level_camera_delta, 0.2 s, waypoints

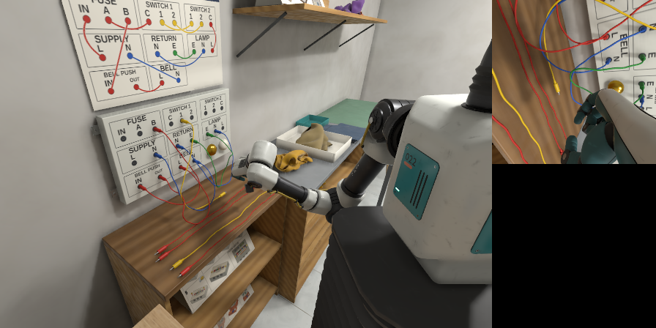R 10 483 780, 30 81 51, -90 6 44, 9, tips 18 30 106, 18 65 107, 7 43 74, -10 41 66, -22 39 59. Base. Camera 1404, 0 47 88, 100 0 0

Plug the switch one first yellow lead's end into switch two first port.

R497556504504499495501t500500500i500500500m500500500r500500499l500500500 B500500500
